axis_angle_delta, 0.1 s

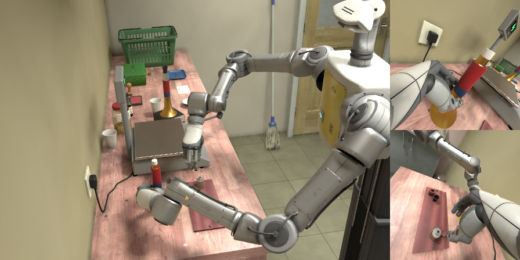R 577 -74 135, -1 2 -100, 29 96 2, 48, tips 13 19 134, 26 83 135, 7 83 135, -11 44 71. L 725 27 88, -20 -87 -46, -97 23 0, 24, tips 14 -25 134, 26 -64 135, 6 -66 135, -11 -64 131. Base. Camera 526 1115 941, 4 -87 -49, -100 -2 -4

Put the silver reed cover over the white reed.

right position: -0.9 -0.6 -2.1; rotation: -0.14 -0.07 0.99 6.6; gripper: 4.8; thumb: 0.0 0.0 0.0; index: 0.0 0.0 0.0; middle: 0.0 0.0 0.0; ring: -0.1 0.0 -0.1
left position: 0.0 0.0 0.0; rotation: -0.92 0.39 -0.03 0.1; gripper: 0.9; thumb: -0.1 -3.1 -1.0; index: -0.4 1.5 -0.6; middle: 0.0 0.9 -0.4; ring: 0.0 0.3 -0.1
base: 0.0 0.0 0.0
